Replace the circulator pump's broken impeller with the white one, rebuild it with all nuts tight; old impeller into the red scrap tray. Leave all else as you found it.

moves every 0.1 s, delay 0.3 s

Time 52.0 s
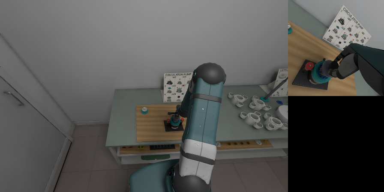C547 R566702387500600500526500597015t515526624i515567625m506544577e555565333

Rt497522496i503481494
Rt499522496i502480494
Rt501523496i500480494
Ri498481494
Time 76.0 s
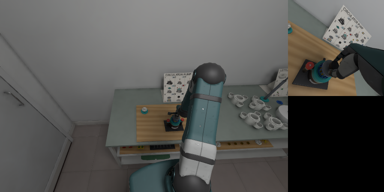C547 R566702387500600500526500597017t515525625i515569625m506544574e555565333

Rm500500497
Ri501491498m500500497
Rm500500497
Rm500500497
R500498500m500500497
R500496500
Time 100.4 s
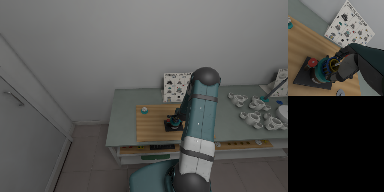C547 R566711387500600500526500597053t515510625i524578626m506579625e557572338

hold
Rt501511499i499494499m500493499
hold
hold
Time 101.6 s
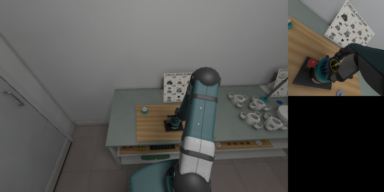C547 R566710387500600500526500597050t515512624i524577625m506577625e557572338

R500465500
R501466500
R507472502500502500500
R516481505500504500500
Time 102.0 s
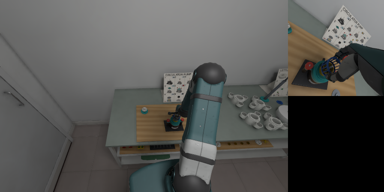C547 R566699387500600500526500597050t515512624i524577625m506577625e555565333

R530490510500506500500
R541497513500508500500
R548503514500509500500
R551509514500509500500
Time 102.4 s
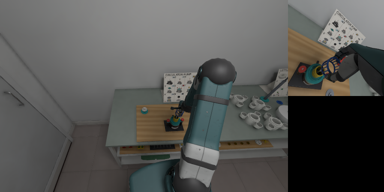C547 R571689389500600500530500596050t515512624i524577625m506577625e555556325

R548519513500508500500
R542530511500506499500
R531542508500504499500
R519549504
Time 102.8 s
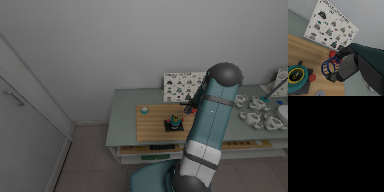C547 R591691395500600500542500591050t515512624i524577625m506577625e563561327

R509550501
R503546500501501500500
R500535499
R500524499
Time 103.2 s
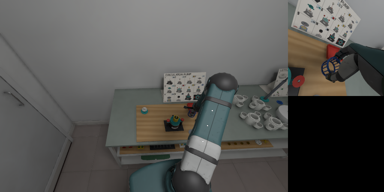C547 R602709398500600499546501589050t515512624i524577625m506577625e572576334

R500512499
R500504500
hold
hold
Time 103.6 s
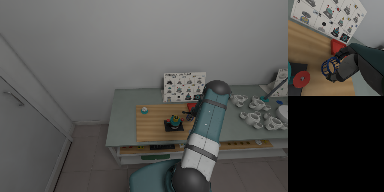C547 R602723398500600500547501588050t515512624i524577625m506577625e575589339

R500508500
R500516500
R501521500
R501522501
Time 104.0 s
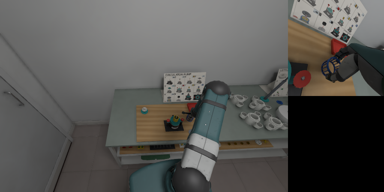C547 R602723398500600500547500588050t515512624i524577625m506577625e575590340

R501518500
R500512500
hold
R500502500
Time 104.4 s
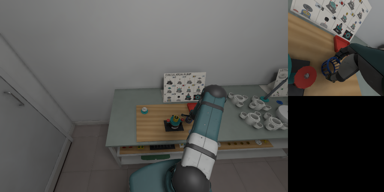C547 R602732398500600500547500588050t515512624i524577625m506577625e576597342

hold
hold
Rt500509499i500496500m500496499
Rt500503500i500499500m500498500
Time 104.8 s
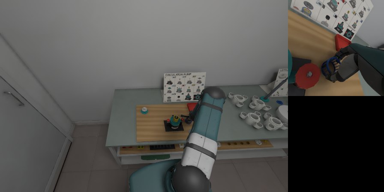C547 R602734398500600500547500588050t515512624i524577625m506577625e577600342

Rt500499500i500501500m500501500
Rt500497500i500503500m500503500
Rt500495500i500505500m500505500
Rt500489500i500512500m500514500
Rt500493500i500510500m500511500
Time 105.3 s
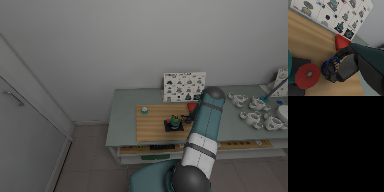C547 R602734398500600500547500588053t515511624i524578625m506578626e577600342

Rt500497500
R500498500m500501500
R500489500
R500478500
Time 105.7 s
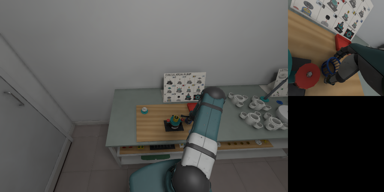C547 R602734398500600500547500588073t515502625i524589625m507590626e577600342

R500466500
R499457499
R495451498500499500500
R490449497500498500500
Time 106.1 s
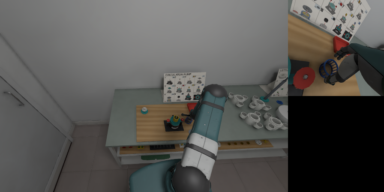C547 R602728398500600500547500588072t515503625i524590625m507590626e576596341

R478453494499496500500
R467460490499495500500
R457473487499493500500
R450485486500492500500
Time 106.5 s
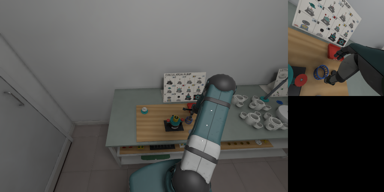C547 R599707397501600501545499589072t515503625i524590625m507590626e573578336

R448494486500491501500
R451499486499491501500
R461501489499493501500
R473501493500495501500
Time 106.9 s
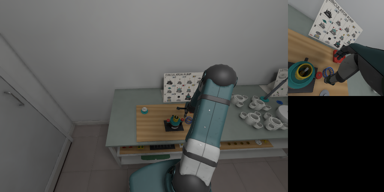C547 R581697392501600501535499594072t515503625i524590625m507590626e563565330

R485500497
hold
hold
hold
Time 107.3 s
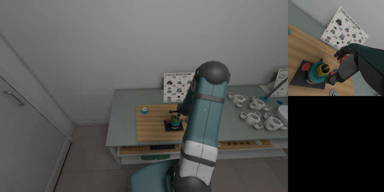C547 R567697387500600500527500596072t515503625i524590625m507590626e555562330

R499509501t500504500i500495500m500495500
R499519501
R500526501t500504500i500495500m500495500
R500527500t500504500i500496500m500496500
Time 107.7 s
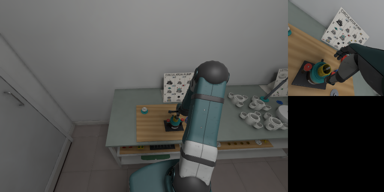C547 R566697387500600500527500596072t515503625i524590625m507590626e555561330

R500522499t500504500
R500515500t499500500i500499500m500499500
R500508500t500504500i500498500m500497499
Rt500502500i500499500m500499500
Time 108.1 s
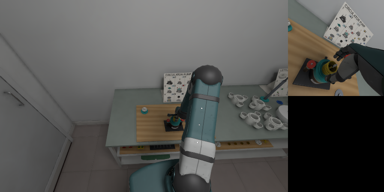C547 R566708387500600500527500596061t515508625i524584625m506584626e556569336

Rt500504500i500498500m500498500
Rt500501500i499500500m500501500
Rt500504500i500495500m500495500
Rt500504500m500495500
Rt500504500i500495500m500495500
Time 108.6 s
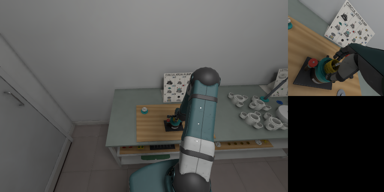C547 R566711387500600500527500596055t515512625i524582625m506582626e557573338

Rt500504500i500495500m500495500
Rt500504500i500495500m500495500
Rt500504500i500495500m500495500
Rt500504500i500495500m500495500
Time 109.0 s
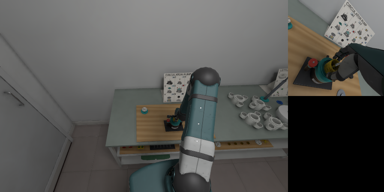C547 R566711387500600500527500596047t515515625i524577625m506577625e557573338

Rt500505500i500495500m500495500
Rt499500500i500495500m500499500
Rt500503499i500499499m500498499
Rt500507498i500498499m500497498
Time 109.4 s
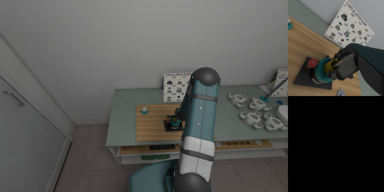C547 R566711387500600500527500596037t515519625i524571625m506571626e557573338

Rt501511498i499497499m500496498
Rt501508499i499497500m500497499
Rm500496499
Ri500496499
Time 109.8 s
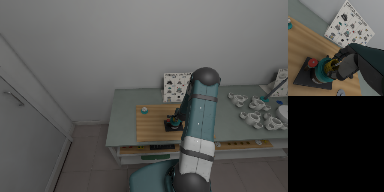C547 R566711387500600500527500596035t515520624i524570625m506570625e557573338

hold
Rt500508499
hold
hold
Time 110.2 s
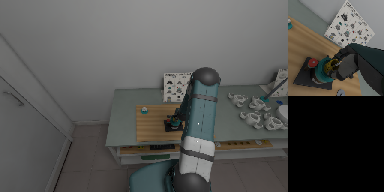C547 R566711387500600500527500596035t516520624i524570625m506570625e557573338

hold
R500499500t501509498
R500493500m500495499
R500485500i499496499
R500476500
R500469500t500509499
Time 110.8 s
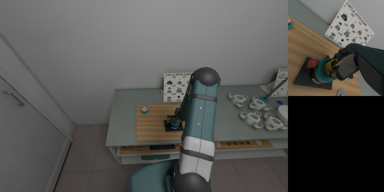C547 R566711387500600500527500596035t516521624i524570625m506570625e557573338

R500465500t500510499
R502466499i499495499
R508472498499501500500t500510498
R515481496499503500500
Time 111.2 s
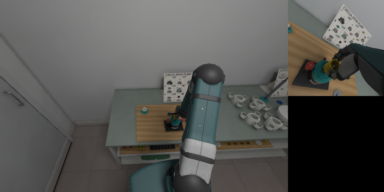C547 R566701387500600500527500596034t516521624i524570625m506570625e555565333

R527490493500507500500
R538496490500509500500
R546500488500511500500
R550500487500512500500
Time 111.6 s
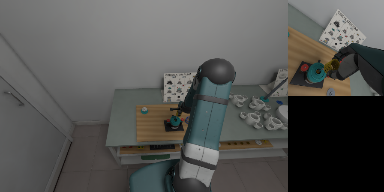C547 R569690387500600500529500596034t516521624i524570625m506570625e555556325

R552501485500512500500
R552502484500511499500
R552507485500511499500
R551513486500511500500
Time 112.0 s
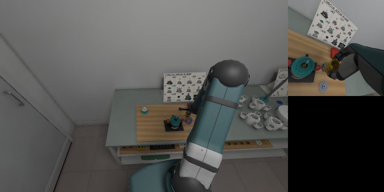C547 R587689382500600500543500590034t516521624i524570625m506570625e563556322

R546522486500510500500
R541530487500508499500
R532539490500506499500
R523545493500504499500
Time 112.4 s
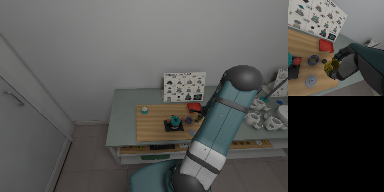C547 R608692376500600500557500582034t516521624i524570625m506570625e573559320

R514547495500503500500
R508544497
R503534498
R501523499
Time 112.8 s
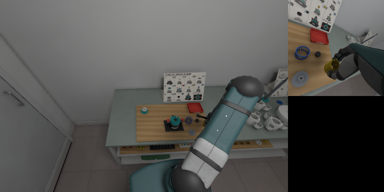C547 R621707372500600500565500576034t516521624i524570625m506570625e585573324

R500511499
R500503500
hold
hold
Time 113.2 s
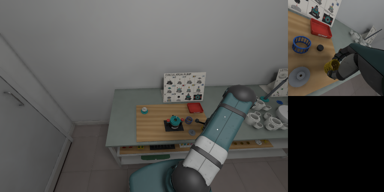C547 R623722372499600499566501575034t516521624i524570625m506570625e590585328

R500508500
R500517500
R500522500
R500522500
R500518500
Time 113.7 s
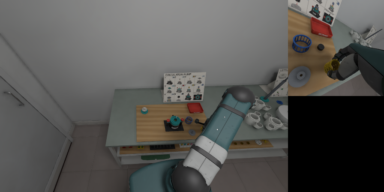C547 R623724372500600500566500575034t516521624i524570625m506570625e590587328

R500512500
R500506500
hold
hold
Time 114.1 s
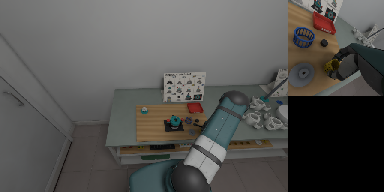C547 R623733372500600500566501575034t516521624i524570625m506570625e592595330

Rt500508499i500497500m500496499
Rt500503500i500499500m500499500
Rt500499500i500501500m500501500
Rt500497500i500503500m500503500
Rt500495500i500505500m500505500
Rt500490500i500511500m500512500
Rt500493500m500510500
Rm500506500
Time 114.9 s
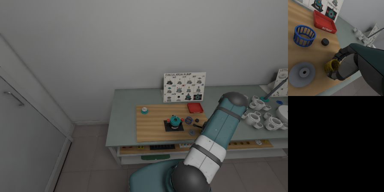C547 R623735372500600500566500575038t515519624i524571625m506572625e592597331

hold
hold
R500498500
R500491500
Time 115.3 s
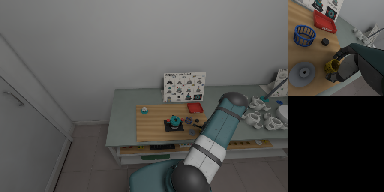C547 R623735372500600500566500575056t515511624i524582625m506583626e592597331

R500482500
R500471500
R500464499
R500461500
R500463500
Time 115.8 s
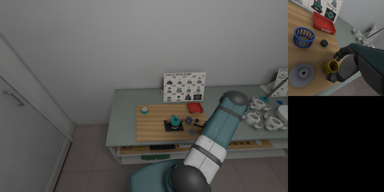C547 R623731372500600500566500575056t515511624i524582625m506583626e592593330

R500470500
R500479500
R500490500
hold
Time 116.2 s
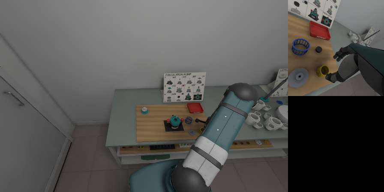C547 R623715372500600500566500575056t515511624i524582625m506583626e588579326

hold
hold
Rt500498501i499504501m500495498
Rt500491501i497511501m499481489
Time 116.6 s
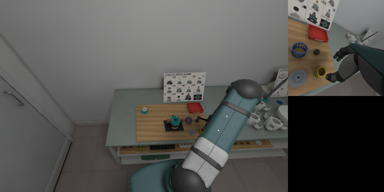C547 R623710372500600500566500575056t515511624i524582625m506583626e586575324

Rt500483500i494518500m499468472
Rt500480498i493518498m500468460
Ri494512497m502480462
Rt500492498m502494479
Rm500497492
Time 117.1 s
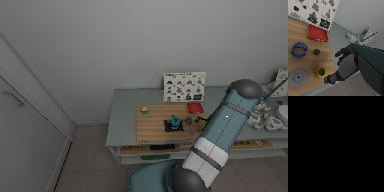C547 R623710372500600500566500575063t515499625i520597626m503556606e586575324

Rm500500496
Rt500502500i500499500
R496498502500499500500t500517501i500489500
R490495505500497500500
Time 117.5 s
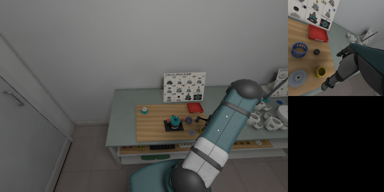C547 R623710372500600500566500575070t515488623i515602625m507543578e586575324

R479494508500495500500t500515501i500492499
R467495512500493500500t500514500i500491499
R460496516500491500500t500515500i500488500
R456498518500490500500i500487500
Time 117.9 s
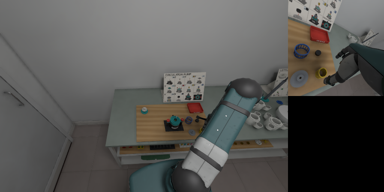C547 R620709373500600500564500577050t515503624i515590626m506544575e585574324

R454499518500490500500t500504500i500495500
R454499518500490500500t500502500i500495500
R456499518500490500500t500501500
R458500516500490500500t500499500
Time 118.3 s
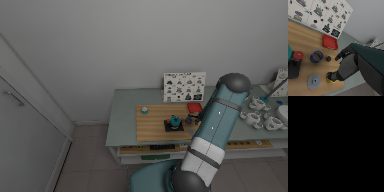C547 R604707379500600500553500585029t515517624i515578625m506544575e577571328

R465500513500492500500t500505499i500494499m500500498
R475500510500495501500t500502500i500498500m500500499
R485500506500497501500t500506499i500495499m500500498
Rt500499501i500502501m500500501
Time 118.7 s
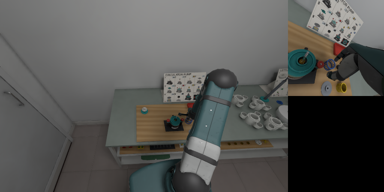C547 R587707386501600499540500592027t515518624i515575625m506544575e568571333

R498500501
hold
Rt500499500i500501500
R499504501
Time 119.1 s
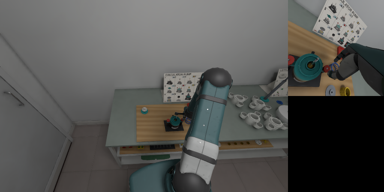C547 R581707388500600499537501593022t515521624i515572625m506544573e564571334

R499511501
R500518501
R500522500
R500520500
R500515500
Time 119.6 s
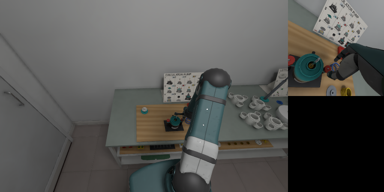C547 R581709388500600499537501593025t515519625i515574626m506544574e564572336

R500508500
hold
hold
Rt500502500i500498500
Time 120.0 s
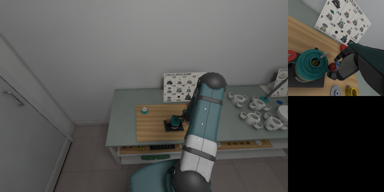C547 R581717388500600499537501593025t515519624i515574626m506544574e566579339

R500500500t500506500i500494500
hold
Rt500505500i500494500
Rt500504500i500494500
Rt500504500i500494500
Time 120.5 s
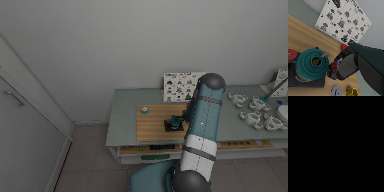C547 R581718388500600499537501593022t515521625i515572626m506544574e566580340

Rt500504500i500494500
Rt500501499i500497499
Rt500505499i500494498m500500499
Rt500509498i501491497m500500497
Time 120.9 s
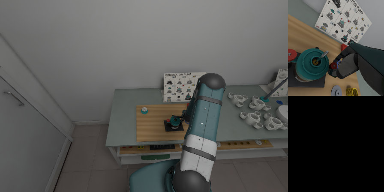C547 R581718388500600499537501593013t515527625i516565626m506544574e566580340

Rt501511498i502489497
Rt501510497m500500497
Rt501511497i502489497m500500497
Rm500500497
Rm500500497
hold
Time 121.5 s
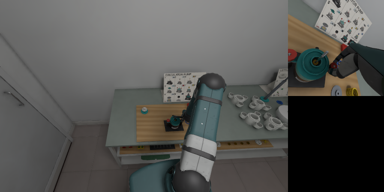C547 R581718388500600499537501593011t516528624i516563625m506544570e566580340

Rm500500497
hold
hold
Rm500500497
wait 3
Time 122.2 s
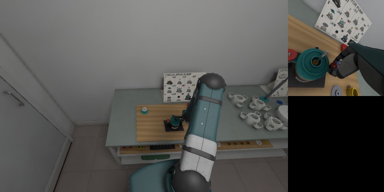C547 R581718388500600499537500593011t516528624i516563625m507544566e566580340

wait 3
Rt501509498i501491498m500500501
Rt500499500i500501500m500500502
Rt500495500i500505500m500500503
Rm500500503
Rt501497500i499503500
Rm500500502
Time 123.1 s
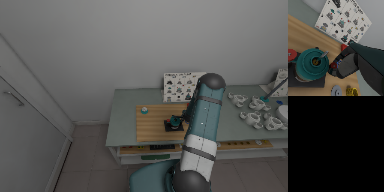C547 R581718388500600500537500593012t516527624i516565626m507544565e566580340

Rt502500500
Rt501503499i500496499m500500502
Rt501510499i501490499
Rt500515497i501485497
Rt497513498i502486497m500500501
hold
